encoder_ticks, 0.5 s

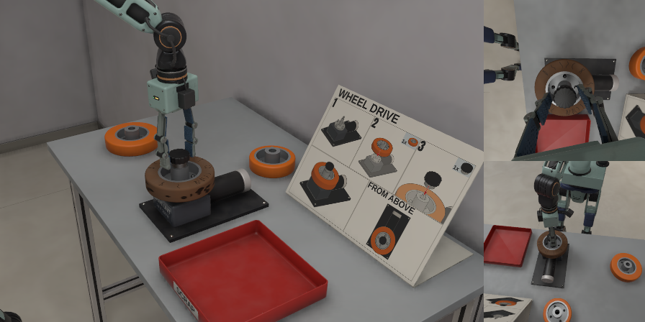R joints -13 37 -20 95 16 51 52, 558 -17 167, 1 0 -100, 91 42 1, 64. Torso joints 416. Base. Camera 236 -1091 779, 36 79 -49, 91 -41 0
1901,2467,1815,3125,2230,2626,2635,64,416,0,0,2048

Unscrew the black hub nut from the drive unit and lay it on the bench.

1901,2466,1815,3125,2229,2627,2636,38,416,0,0,2048
